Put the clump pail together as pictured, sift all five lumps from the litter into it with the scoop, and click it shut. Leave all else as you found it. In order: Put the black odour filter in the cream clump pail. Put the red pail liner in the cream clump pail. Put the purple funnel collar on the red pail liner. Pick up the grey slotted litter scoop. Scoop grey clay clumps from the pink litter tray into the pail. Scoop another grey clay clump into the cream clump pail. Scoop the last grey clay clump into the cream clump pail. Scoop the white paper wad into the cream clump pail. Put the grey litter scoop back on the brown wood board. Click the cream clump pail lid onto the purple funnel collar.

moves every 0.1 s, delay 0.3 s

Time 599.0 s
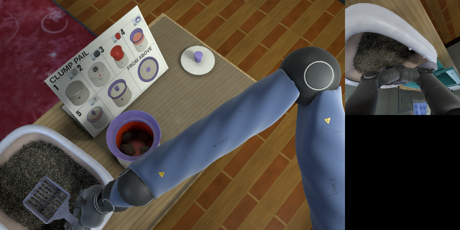C567 R428752276442581493498490401000t500498664i515473617m485532679e569644329

hold
hold
hold
hold
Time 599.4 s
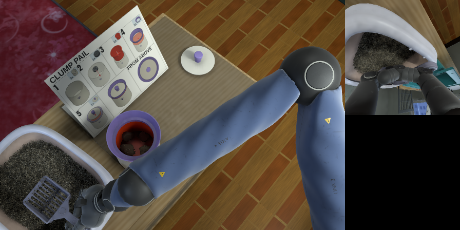C567 R428752277442581493498490401000t500498664i515473617m485532679e569644329

hold
hold
hold
hold
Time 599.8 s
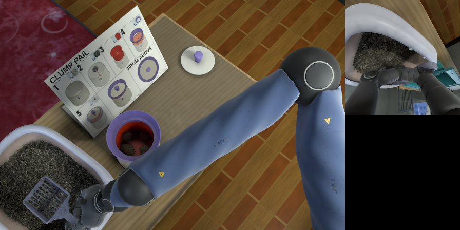C567 R428752277442581493498490401000t500498664i515473617m485532679e569644329

hold
hold
hold
hold
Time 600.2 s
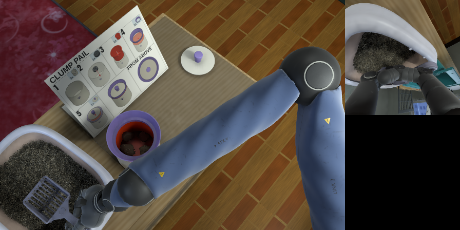C567 R428752277442581493498490401000t500498664i515473617m485532679e569644329

hold
hold
hold
hold
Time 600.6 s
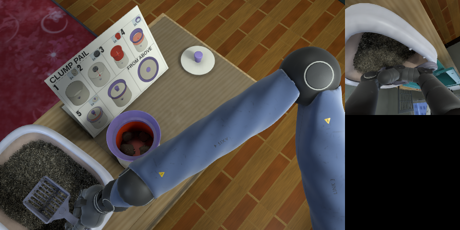C567 R428752277442581493498490401000t500498664i515473617m485532679e569644329

hold
hold
hold
hold
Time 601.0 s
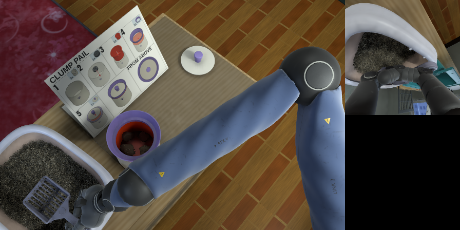C567 R428752276442581493498490401000t500498664i515473617m485532679e569644329

hold
hold
hold
hold
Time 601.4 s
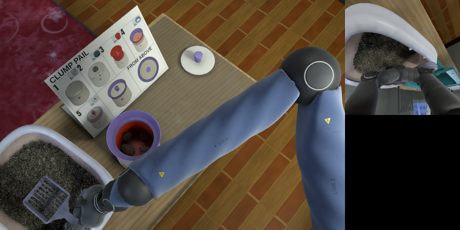C567 R428752277442581493498490401000t500498664i515473617m485532679e569644329

hold
hold
hold
hold
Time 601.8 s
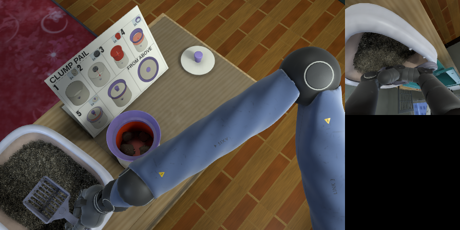C567 R428752276442581493498490401000t500498664i515473617m485532679e569644329

hold
hold
hold
hold
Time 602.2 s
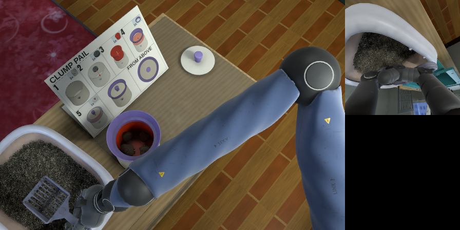C567 R428752277442581493498490401000t500498664i515473617m485532679e569644329

hold
hold
hold
hold
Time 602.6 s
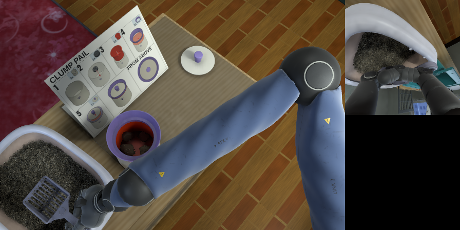C567 R428752277442581493498490401000t500498664i515473617m485532679e569644329

hold
hold
hold
hold
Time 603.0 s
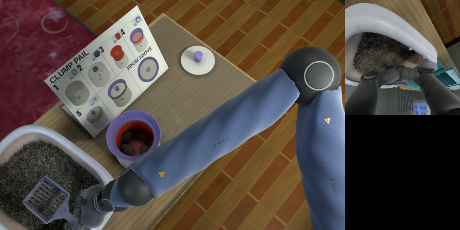C567 R428752277442581493498490401000t500498664i515473617m485532679e569644329

hold
hold
hold
hold
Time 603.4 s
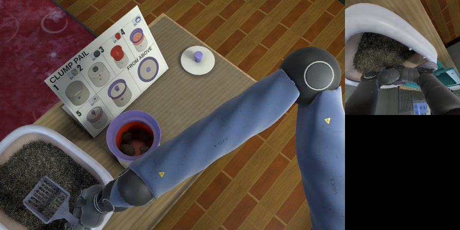C567 R428752277442581493498490401000t500498664i515473617m485532679e569644329

hold
hold
hold
hold
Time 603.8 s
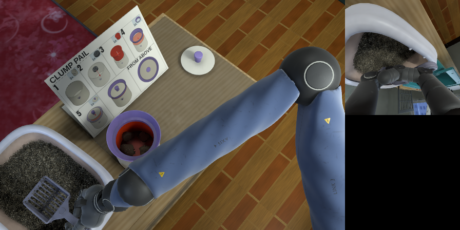C567 R428752277442581493498490401000t500498664i515473617m485532679e569644329

hold
hold
hold
hold
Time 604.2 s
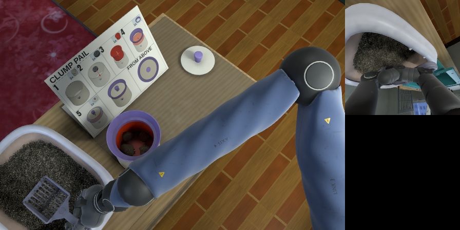C567 R428752277442581493498490401000t500498664i515473617m485532679e569644329

hold
hold
hold
hold
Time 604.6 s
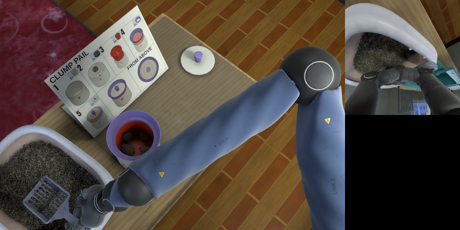C567 R428752277442581493498490401000t500498664i515473617m485532679e569644329

hold
hold
hold
hold
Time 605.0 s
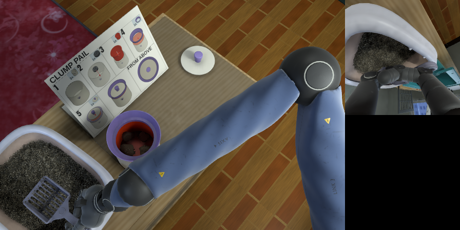C567 R428752277442581493498490401000t500498664i515473617m485532679e569644329

hold
hold
hold
hold
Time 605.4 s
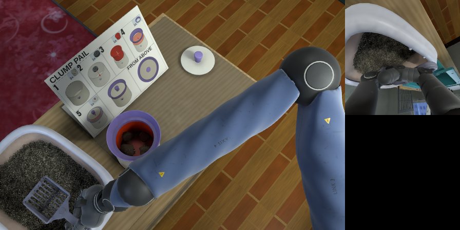C567 R428752277442581493498490401000t500498664i515473617m485532679e569644329

hold
hold
hold
hold
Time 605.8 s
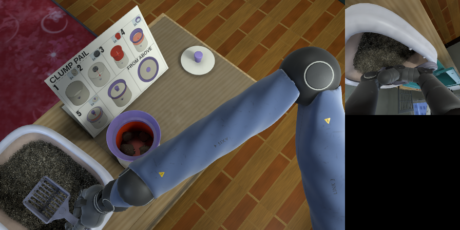C567 R428752277442581493498490401000t500498664i515473617m485532679e569644329

hold
hold
hold
hold
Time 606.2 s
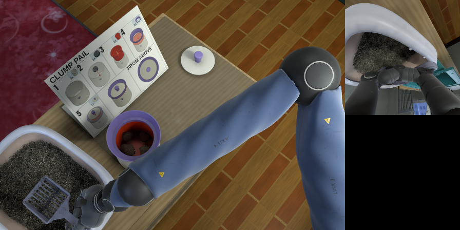C567 R428752277442581493498490401000t500498664i515473617m485532679e569644329

hold
hold
hold
hold
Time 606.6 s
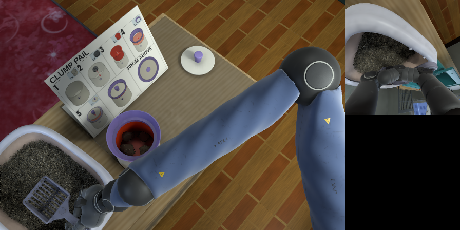C567 R428752277442581493498490401000t500498664i515473617m485532679e569644329

hold
hold
hold
hold
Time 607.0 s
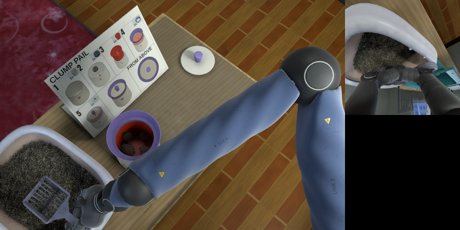C567 R428752277442581493498490401000t500498664i515473617m485532679e569644329

hold
hold
hold
hold
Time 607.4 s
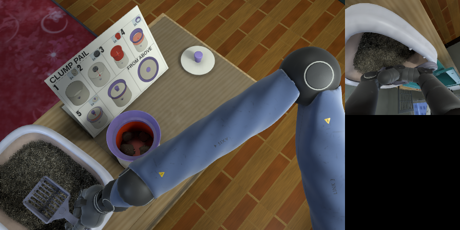C567 R428752277442581493498490401000t500498664i515473617m485532679e569644329

hold
hold
hold
hold
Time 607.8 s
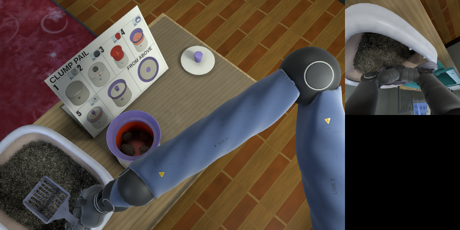C567 R428752277442581493498490401000t500498664i515473617m485532679e569644329

hold
hold
hold
hold
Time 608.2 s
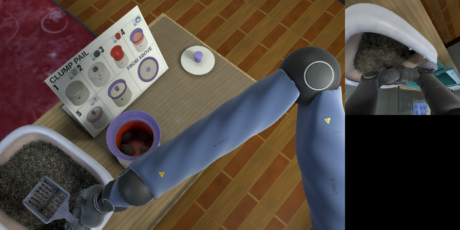C567 R428752277442581493498490401000t500498664i515473617m485532679e569644329

hold
hold
hold
hold
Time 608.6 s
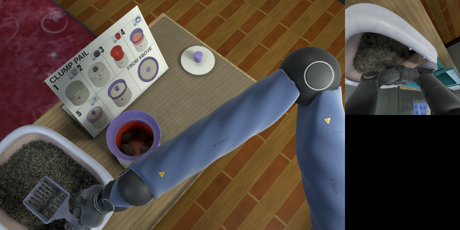C567 R428752277442581493498490401000t500498664i515473617m485532679e569644329

hold
hold
hold
hold
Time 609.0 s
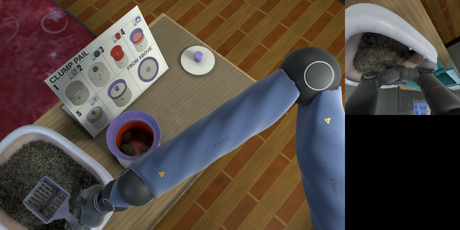C567 R428752277442581493498490401000t500498664i515473617m485532679e569644329

hold
hold
hold
hold
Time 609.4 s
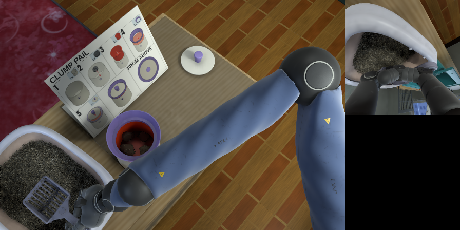C567 R428752277442581493498490401000t500498664i515473617m485532679e569644329

hold
hold
hold
hold
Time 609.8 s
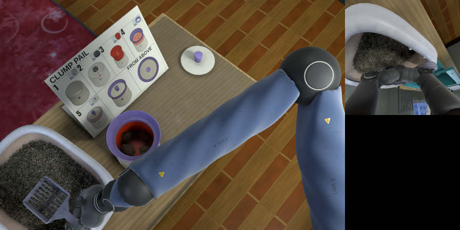C567 R428752277442581493498490401000t500498664i515473617m485532679e569644329

hold
hold
hold
hold
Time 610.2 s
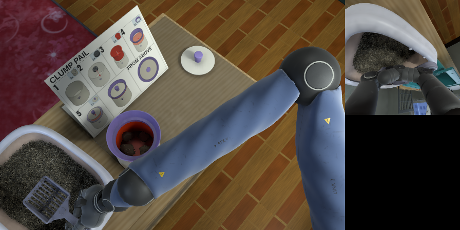C567 R428752277442581493498490401000t500498664i515473617m485532679e569644329

hold
hold
hold
hold
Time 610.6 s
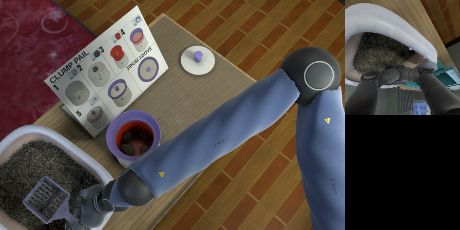C567 R428752277442581493498490401000t500498664i515473617m485532679e569644329

hold
hold
hold
hold
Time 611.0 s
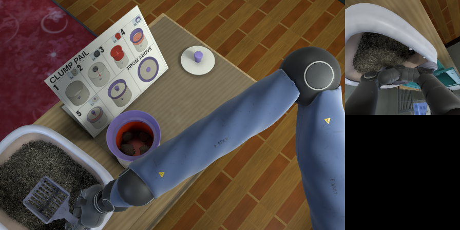C567 R428752277442581493498490401000t500498664i515473617m485532679e569644329

hold
hold
hold
hold
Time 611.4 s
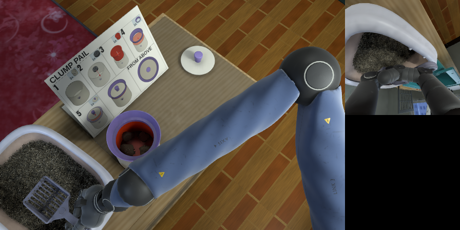C567 R428752277442581493498490401000t500498664i515473617m485532679e569644329

hold
hold
hold
hold
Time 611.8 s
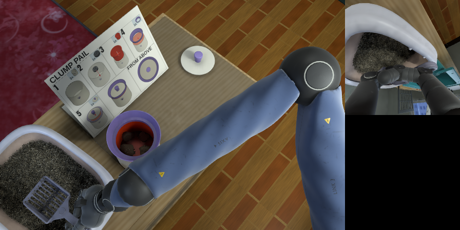C567 R428752277442581493498490401000t500498664i515473617m485532679e569644329

hold
hold
hold
hold
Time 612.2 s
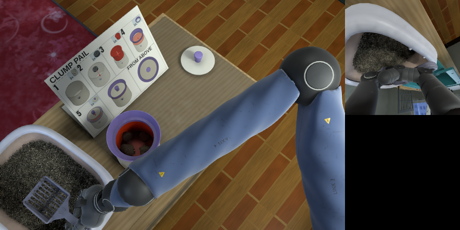C567 R428752277442581493498490401000t500498664i515473617m485532679e569644329

hold
hold
hold
hold
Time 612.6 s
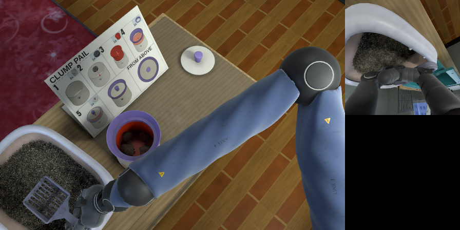C567 R428752277442581493498490401000t500498664i515473617m485532679e569644329

hold
hold
hold
hold
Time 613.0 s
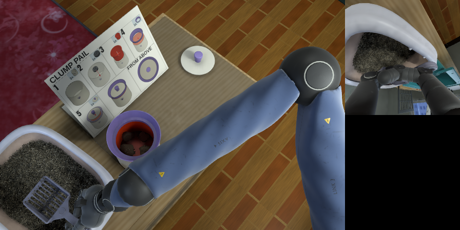C567 R428752277442581493498490401000t500498664i515473617m485532679e569644329

hold
hold
hold
hold
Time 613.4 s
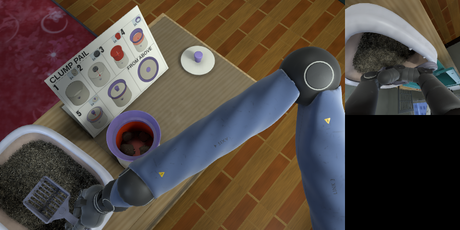C567 R428752277442581493498490401000t500498664i515473617m485532679e569644329

hold
hold
hold
hold
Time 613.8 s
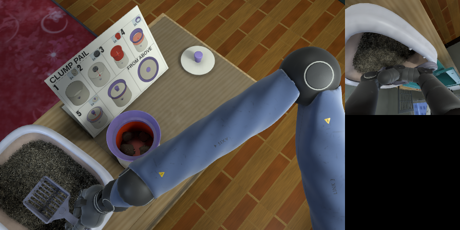C567 R428752277442581493498490401000t500498664i515473617m485532679e569644329

hold
hold
hold
hold
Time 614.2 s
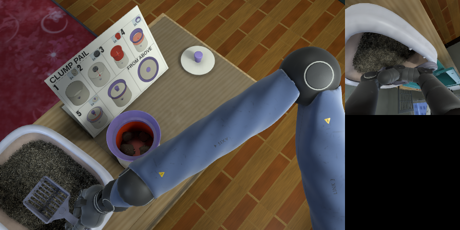C567 R428752277442581493498490401000t500498664i515473617m485532679e569644329

hold
hold
hold
hold
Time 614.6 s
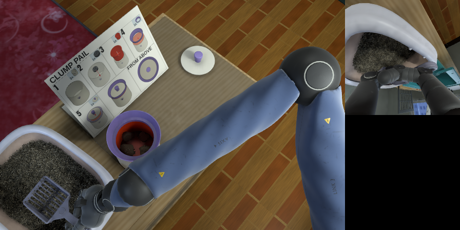C567 R428752277442581493498490401000t500498664i515473617m485532679e569644329

hold
hold
hold
hold
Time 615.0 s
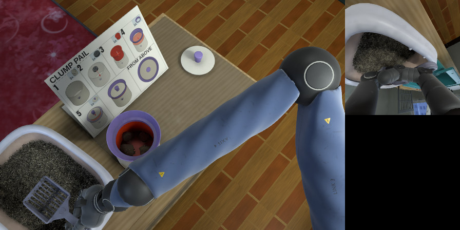C567 R428752277442581493498490401000t500498664i515473617m485532679e569644329

hold
hold
hold
hold
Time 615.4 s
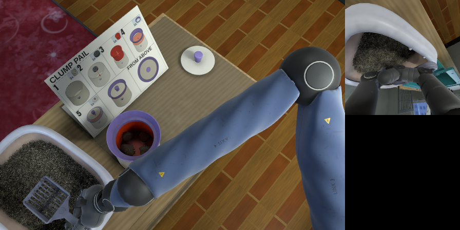C567 R428752277442581493498490401000t500498664i515473617m485532679e569644329

hold
hold
hold
hold
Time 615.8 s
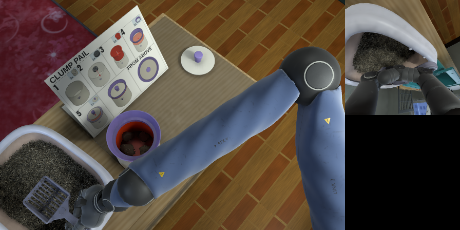C567 R428752277442581493498490401000t500498664i515473617m485532679e569644329

hold
hold
hold
hold
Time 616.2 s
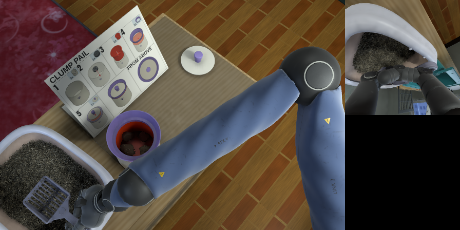C567 R428752277442581493498490401000t500498664i515473617m485532679e569644329

hold
hold
hold
hold
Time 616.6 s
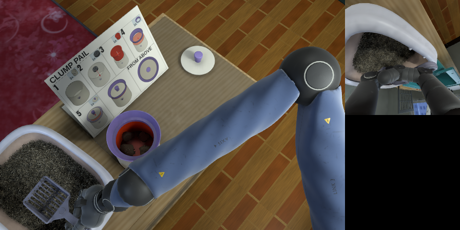C567 R428752277442581493498490401000t500498664i515473617m485532679e569644329

hold
hold
hold
hold
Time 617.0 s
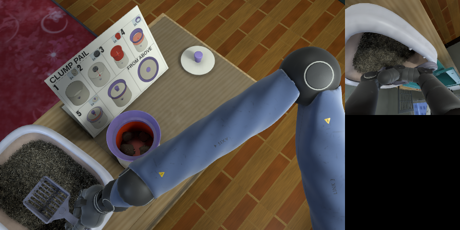C567 R428752277442581493498490401000t500498664i515473617m485532679e569644329

hold
hold
hold
hold
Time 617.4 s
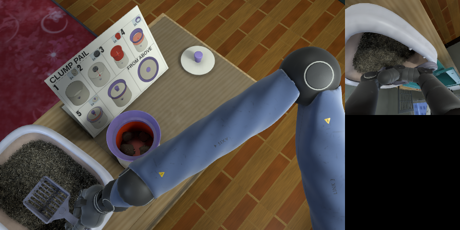C567 R428752277442581494498490401000t500498664i515473617m485532679e569644329

hold
hold
R492494507495501494500
R485488516491502488500
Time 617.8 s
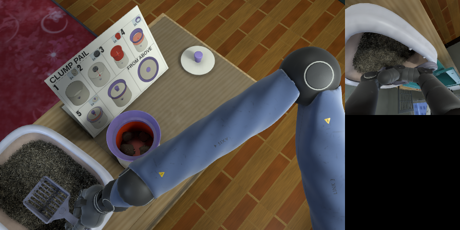C567 R428752277442581493498490401000t500498664i515473617m485532679e569644329

R481485520489502485500e482497494
R481485520488502485500e478498492
R481485519488502486500e474501492
R482486520489502486500e471502491
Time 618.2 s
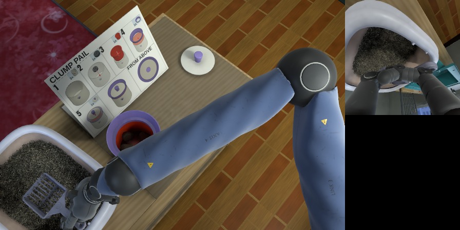C567 R424750281451586487494482402000t500498664i515473617m485532679e567644328

R482486520489502486500e465502488
R481487519489502486500
R481487520489502486500
R482488519489502485500
